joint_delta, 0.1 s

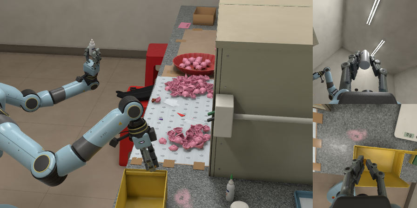R joints 48 80 80 61 -110 16, 438 -713 911, 18 -23 -96, -55 -83 10, 5. L joints 64 -10 47 150 -85 -26, 649 50 1040, -11 -39 91, -40 86 32, 26. Torso joints 199. Camera -255 -1681 1809, 52 71 -48, 80 -60 -1

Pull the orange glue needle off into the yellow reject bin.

R461504469477500474501 L500500500500500500474
